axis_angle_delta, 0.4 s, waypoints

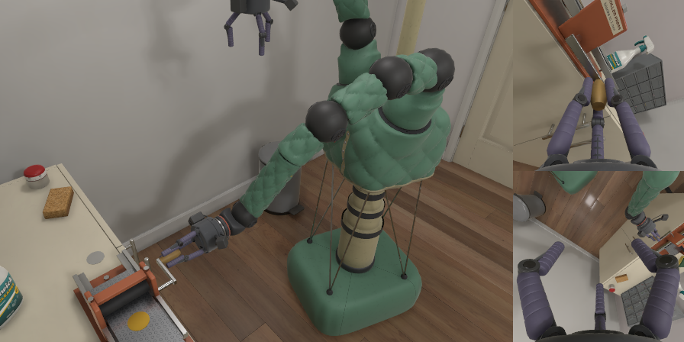R 494 42 443, 0 0 -100, 0 100 0, 102. L 811 278 35, 94 33 0, 0 0 100, 22. Camera 830 969 782, -28 -75 -59, -94 35 -1

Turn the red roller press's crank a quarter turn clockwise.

right position: 0.0 0.0 0.0; rotation: 0.61 -0.78 -0.13 0.1; gripper: 10.2
left position: -0.2 -0.2 -0.1; rotation: -0.12 0.86 -0.49 0.1; gripper: 6.3
